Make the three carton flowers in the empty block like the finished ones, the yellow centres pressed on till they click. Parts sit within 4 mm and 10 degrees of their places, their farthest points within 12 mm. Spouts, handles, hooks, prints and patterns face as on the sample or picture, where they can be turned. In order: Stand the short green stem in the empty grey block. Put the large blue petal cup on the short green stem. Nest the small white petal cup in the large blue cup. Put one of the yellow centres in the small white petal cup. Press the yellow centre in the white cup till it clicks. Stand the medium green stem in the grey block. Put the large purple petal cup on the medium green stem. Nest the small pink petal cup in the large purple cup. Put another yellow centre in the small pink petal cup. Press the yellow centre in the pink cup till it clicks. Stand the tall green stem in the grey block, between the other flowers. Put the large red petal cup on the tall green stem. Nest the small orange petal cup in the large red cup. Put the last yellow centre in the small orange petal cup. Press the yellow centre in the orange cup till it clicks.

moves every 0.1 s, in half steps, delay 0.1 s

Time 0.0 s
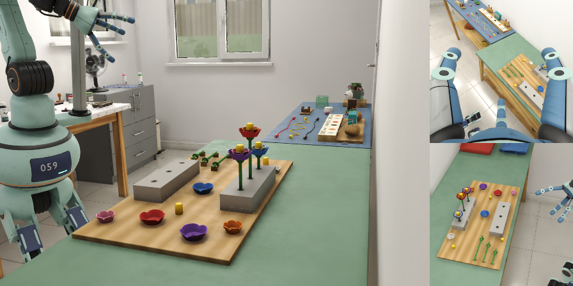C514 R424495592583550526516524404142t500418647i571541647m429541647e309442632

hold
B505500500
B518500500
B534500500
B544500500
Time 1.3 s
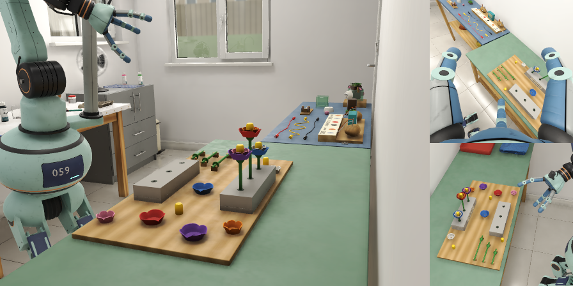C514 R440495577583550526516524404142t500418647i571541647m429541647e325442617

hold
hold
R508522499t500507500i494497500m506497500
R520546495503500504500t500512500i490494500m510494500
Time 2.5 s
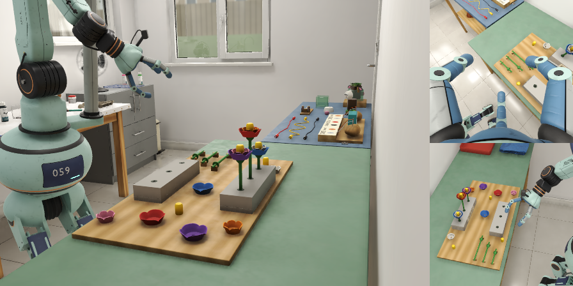C514 R456532573566565538507545411095t500440647i546527647m454527647e356432587

R542592486518500528500t500508500i490494500m510494500
R542592486518500528500t500508500i490494500m510494500
R542592486518500528500t500509500i489494500m511494500
R541594488516500526500t500511500i489494500m511494500
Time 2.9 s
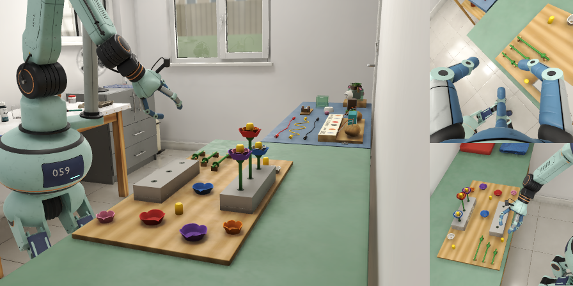C514 R464552571551571548497558418071t500450647i535520647m465520647e382438570

R541594488516502524500t500512500i489494500m511494500
R539590492513502522500t500512500i495497500m505497500
R534580499510500515500t500512500i495497500m505497500
R529566506505500509500t500512500
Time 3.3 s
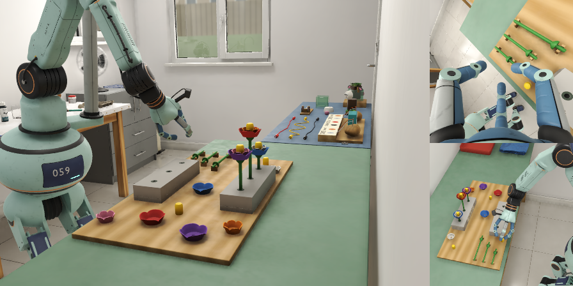C514 R472573569538573557486565425045t500464647i524514647m476514647e404452557

R522548511t500506498i490494496m510494496
R514528512t500504500i499499500m501499500
R505512507500502500500t500502500
Rt500502501
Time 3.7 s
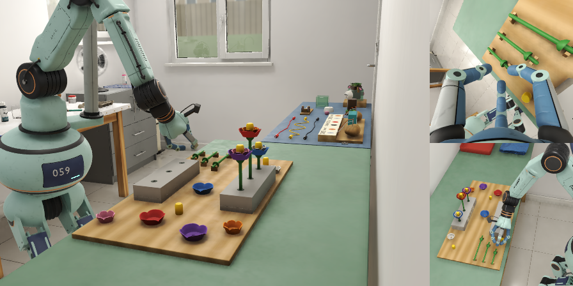C514 R477582571536573558484566427031t500473646i519511646m481511646e414460554

R500500500
Ri501501500m499501500
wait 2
R506514511
R512526525
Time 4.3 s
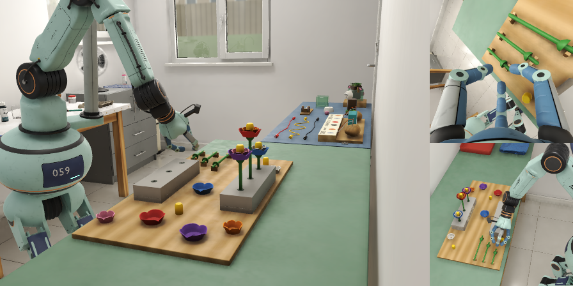C514 R477582571536573558483566427034t500474647i522513647m478513647e414461554

R516532530500498500500
R516530526
R511524521
R508518513
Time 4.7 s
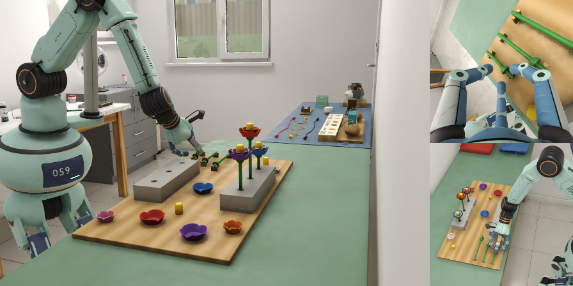C514 R480588577535573558484566427035t500474647i522513647m478513647e419465555

R508514511
R507512509
R503508506
hold
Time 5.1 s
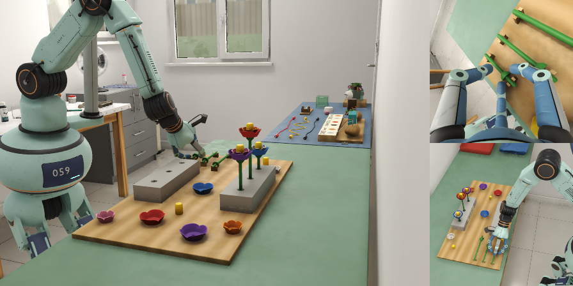C514 R481592579536573558484566427035t500474647i522513647m478513647e422467556

hold
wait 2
Rt500505500i495497500m505497500
hold
Rt500505500
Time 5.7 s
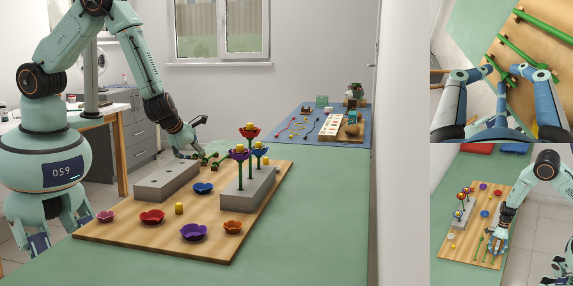C514 R481592580536573558484566427033t500475647i521512647m479512647e422468556

Rt500505500i495497500m505497500
Rt500503499i496498498m504498498
Ri496498498m504498498
hold
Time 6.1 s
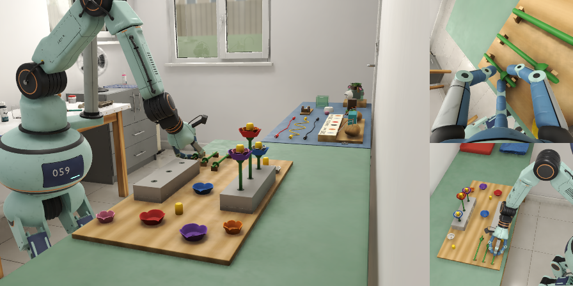C514 R481592580536573558484566427022t500482647i517509647m483509647e422468556

hold
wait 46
R500496500
R500490500
R500482500
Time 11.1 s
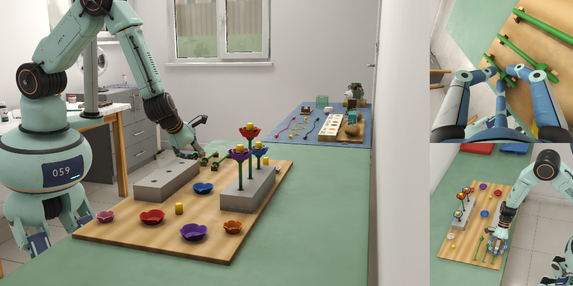C514 R481592580536573558484566427021t500482646i517509646m483509646e422467556

R500476500
R500468500
R500462500
R500466500
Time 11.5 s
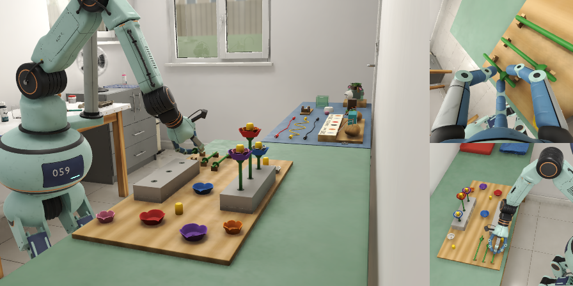C514 R481587580536573558484566427021t500482646i517509646m483509646e419464557

R500474502
R500484502
hold
hold
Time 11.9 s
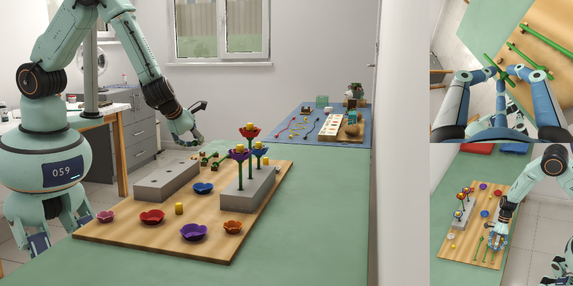C514 R481581580536573558484566426021t500482646i517508646m483509646e416460559

hold
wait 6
R499494492496500499500
R496486486492500497500
R493480483483496494500
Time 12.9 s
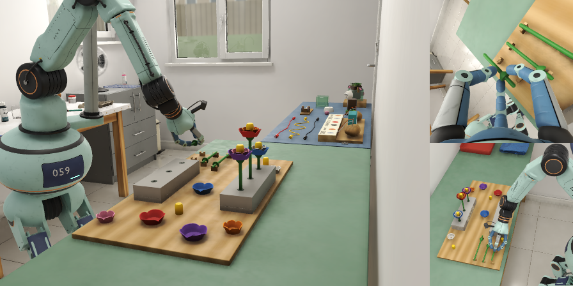C514 R481580579536574557484565426021t500482646i517509646m483509646e415459559

R493480481474492490500
R493480483466488487500
R494482485462484487500
R494484485460482488500
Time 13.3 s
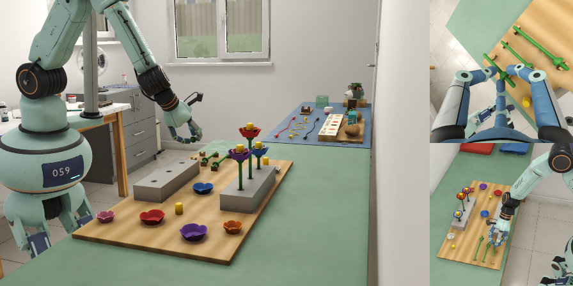C514 R480576575539580545493551415021t500482646i517508646m483509646e409453562

R494486485460482490500
R492486485460482490500
R494486485460482490500
R492486485460482490500
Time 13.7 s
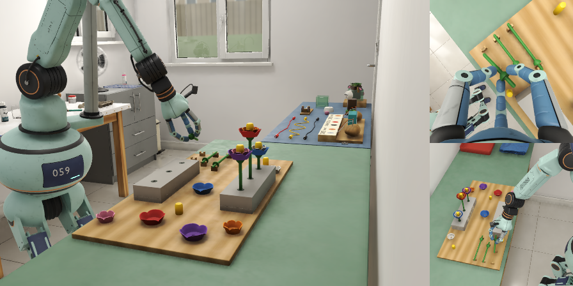C514 R479573571541588525509524403021t500482646i517508646m483509646e403447568

R493488483460480490500
R493490481460480492500
R491490481461480494500
R491490479459480494500
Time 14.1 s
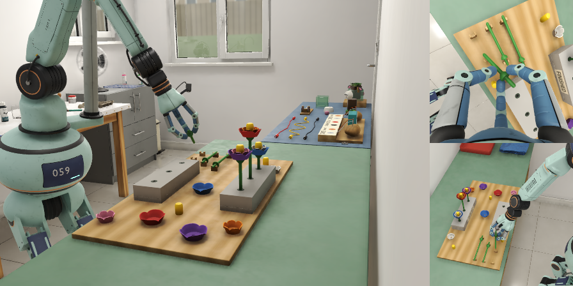C514 R477570566546589505524493403021t500482646i517508646m483509646e398444572

R491492479459480494500
R493494477459482496500
R492494475459482496500
R492496473457480496500
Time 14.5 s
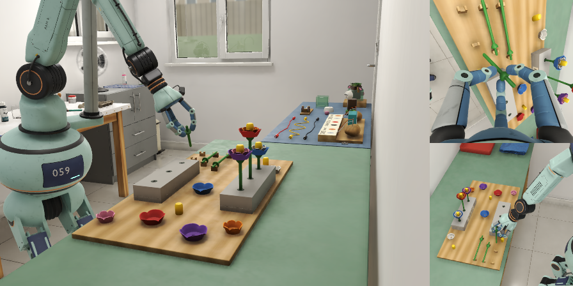C514 R476568561550585486538463415021t500482646i517508646m483509646e395442574

R492498473457480498500
R492498471458482500500
R492498471460482500500
R492500471464486499500
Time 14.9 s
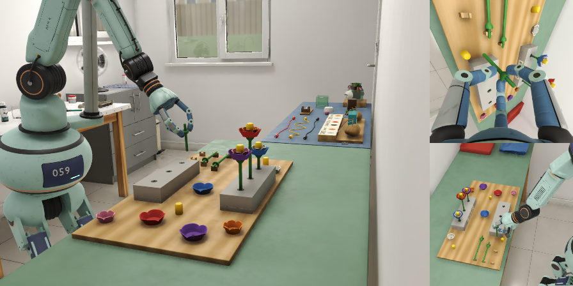C514 R474567554555577468548439437021t500482646i517508646m483509646e396442575

R491500469468490501500
R493498469478496501500
R494498471486500500500
R495500480
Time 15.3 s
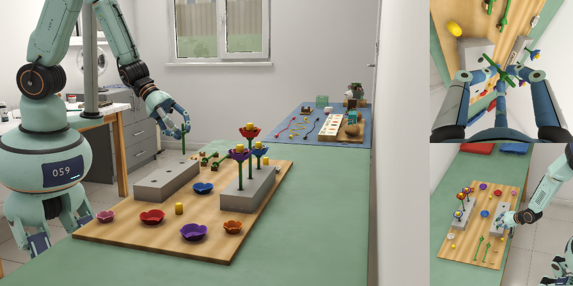C514 R472566547558568456553427457021t500482646i517508646m483509646e399444575

hold
R500500500
hold
hold
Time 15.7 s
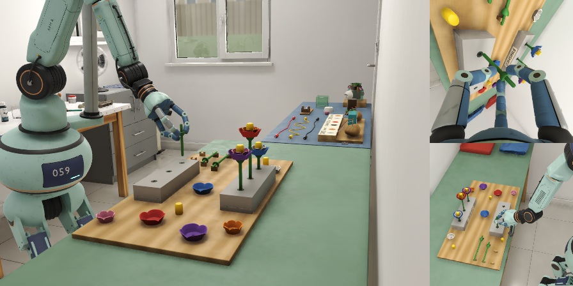C514 R472566545558567454553425459021t500482646i517508646m483509646e400444574

hold
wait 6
R498506486502500500500
R496510474
R497510478502500500500
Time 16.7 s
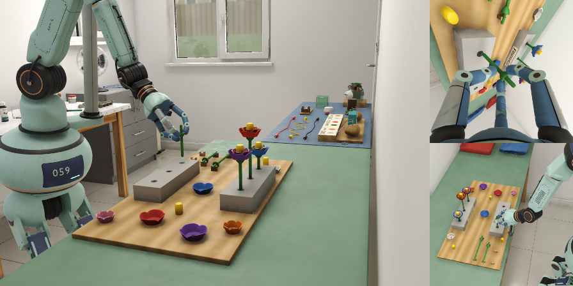C514 R472567543558567454552426458021t500482646i517508646m483509646e400444573

R499508490502500500500
R499506496
R500504498
hold
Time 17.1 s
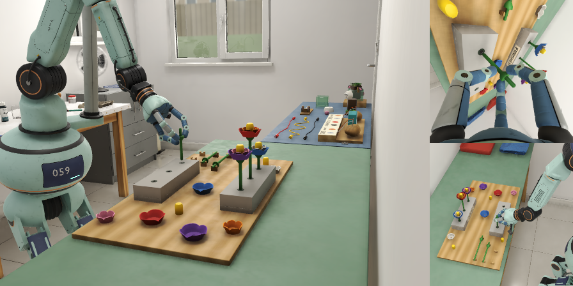C514 R471569541558567455552426458021t500482646i517508646m483509646e401445572

hold
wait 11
R500502500498500500500
hold
R500504500498500498500
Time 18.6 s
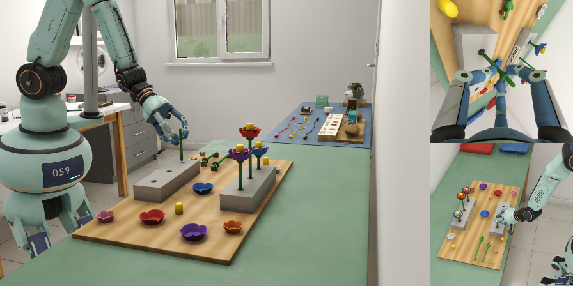C514 R471569541558567454552426458021t500482646i517508646m483509646e402446572

R500508500
R500512500
R500514500
R500518500
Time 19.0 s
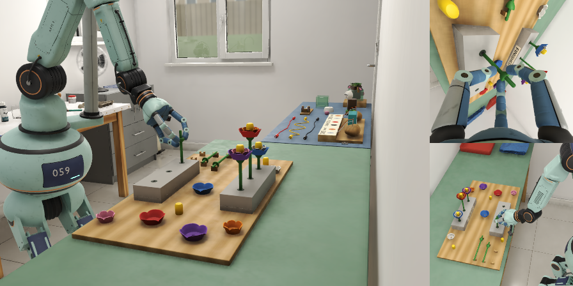C514 R471570541559566454552425459021t500482646i517508646m483509646e404447571

R500520500
R500522500
R500522500
R500518500
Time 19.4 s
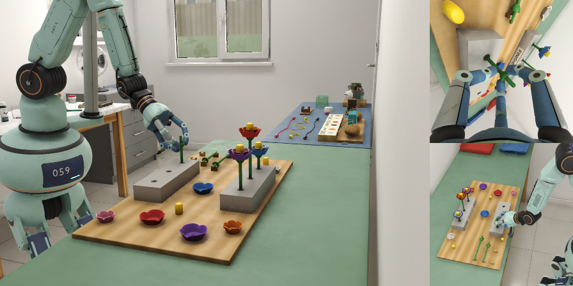C514 R471575541559566454552425459021t500482646i517508646m483509646e408450570

R500514500
R500508500
hold
hold
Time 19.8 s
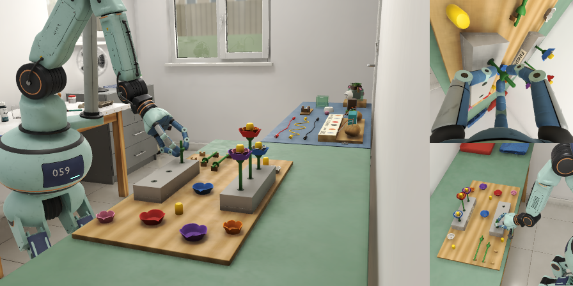C514 R471578541559566454552425459021t500482646i517508646m483509646e411452569

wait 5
R498502500t500498500i499501499m502501499
R498504502t500495501i502503500m498503500
R498504502t500493501i504504500m496504500
Ri504504500m495503500
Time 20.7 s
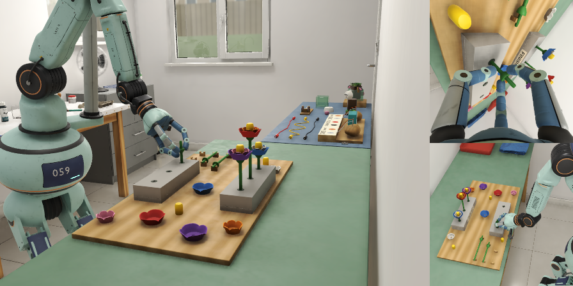C514 R471578541559566454552425459024t500480646i518509646m482510646e411452569

hold
Ri502501500m498501500
hold
hold
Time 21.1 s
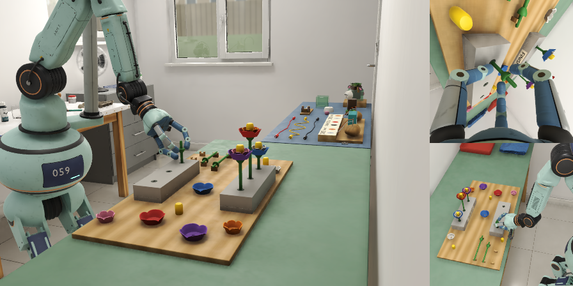C514 R471578541559566454552425459034t500475647i522513646m478512646e411452569

hold
hold
hold
R485484510500498500500
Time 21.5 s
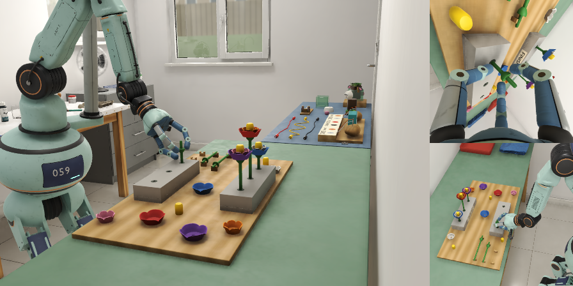C514 R471578541559566454552425459035t500475647i522513646m478513646e411452569

R471468520500496500500
R471466520502496500500
R480474513
R492480499502498502500
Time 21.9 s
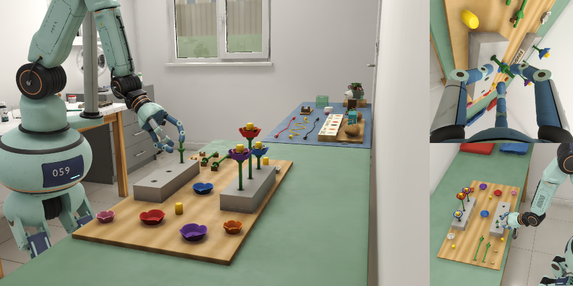C514 R466573544560566455553425460035t500475647i522513646m478513646e405448571

R498482488
R509472462507498507500
R518464441512496514500
R521464432517492520500
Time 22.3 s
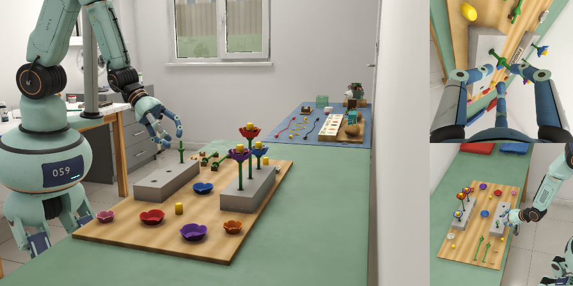C514 R466568541559569458555428458035t500475647i522513646m478513646e397444571

R523470434519488521500
R524478432519484521500
R524486430521482521500
R521496432523478519500
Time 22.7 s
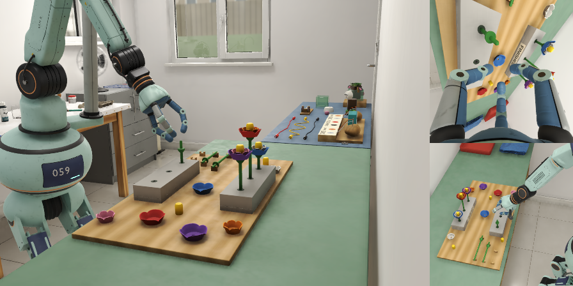C514 R471562527550582473569443455035t500475647i522513646m478513646e391442567

R521502434525476517500
R519508439524474515500
R518516441524472513500
R518522445524470511500
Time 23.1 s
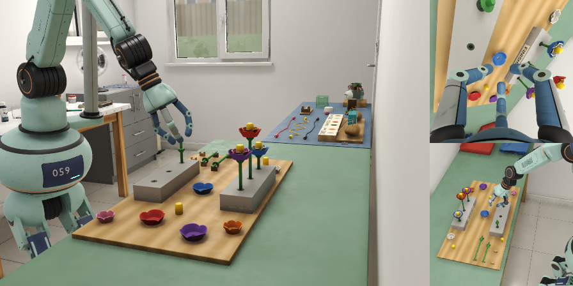C514 R475563513541591497583461460035t500475647i522513646m478513646e397448556

R517526449523470509500
R515528451523470505500
R515532451523468503500
R517538453522466501500
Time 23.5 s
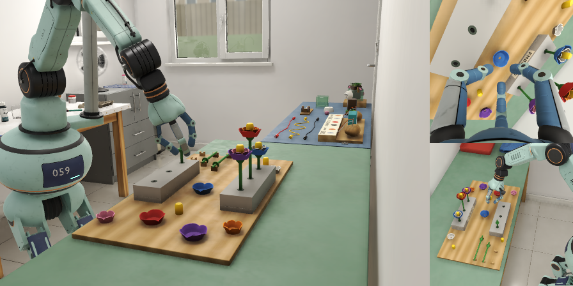C514 R479568502533592522593473474035t500475647i522513646m478513646e406463541

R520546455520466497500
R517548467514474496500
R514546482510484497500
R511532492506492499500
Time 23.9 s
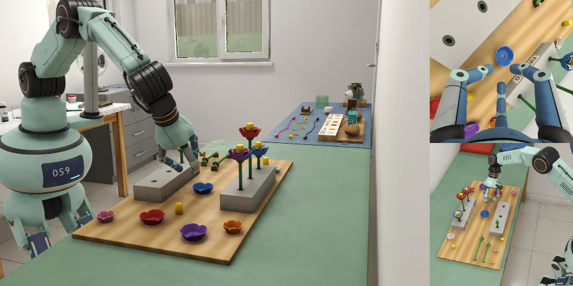C514 R482578494526587542597475493035t500475647i522513646m478513646e413485527

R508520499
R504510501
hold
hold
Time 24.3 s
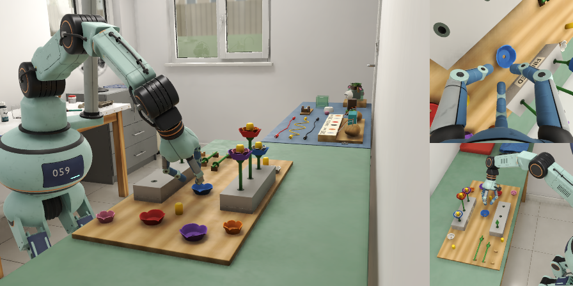C514 R484583493524586546597475496035t500475647i522513646m478513646e415493524

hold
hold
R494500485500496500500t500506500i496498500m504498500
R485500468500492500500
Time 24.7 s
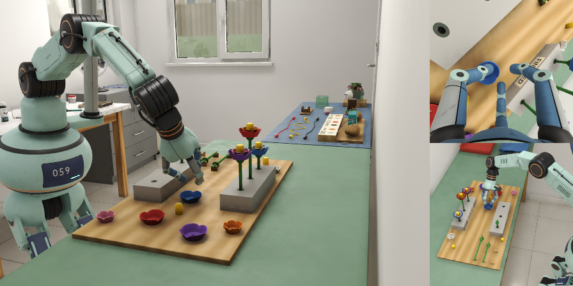C514 R484583493525586546597475496035t500475647i522513646m478513646e415493524

R482500458500490500500t500506500m504498500
R484500458500490500500t500504500i496498500m504498500
R487500466500492500500i496498500m504498500
R491500477t500501500i499499500m501499500
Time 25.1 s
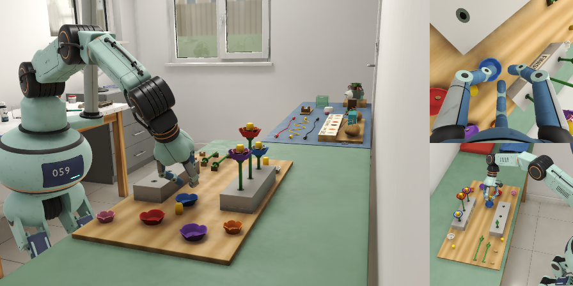C514 R480582485521586547597475502024t500482647i518511646m482510646e414501520

R494500489500498500500t500504498i496497498m505497498
Rt500500499i499499500m502499500
Rt500499500
Rt500498501i500500501
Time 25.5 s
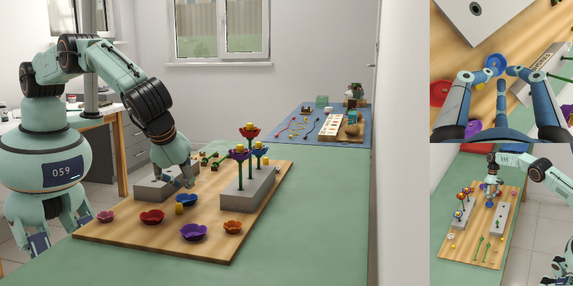C514 R479582482520586548597475504016t500485646i515508645m486508646e414505518

hold
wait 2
R501502504504510497500
R501502510508522497500
R500500512510534497500
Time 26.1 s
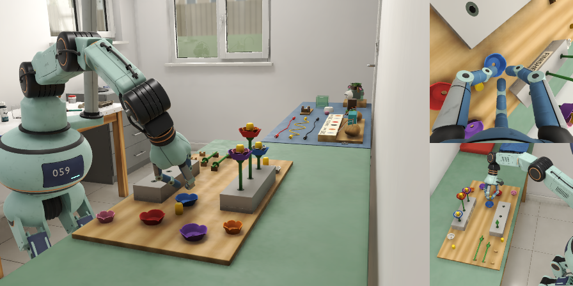C514 R479583483524584548596474499018t500483647i515508646m486508646e413504518

R499500510509542495500
R497500508510546497500
R497500508510548497500
R497500508508550499500
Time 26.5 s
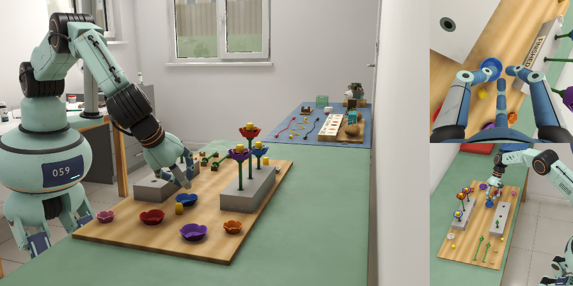C514 R479583485541580544590472467018t500483647i515508646m486508646e410492520

R497500510508550499500
R499500510508550501500
R499500510506550501500
R500498512504548501500
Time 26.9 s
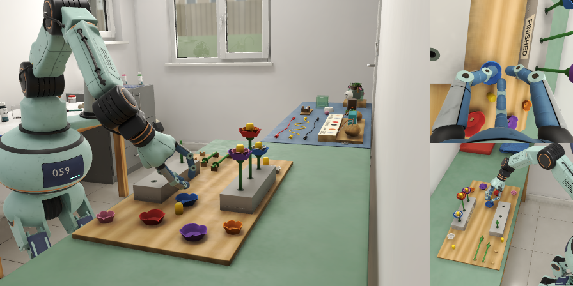C514 R479583486555578530571475434018t500483647i515508646m486508646e406481524

R500498512505548503500
R501500510503550506500
R502500512503550506500
R502500512503548506500
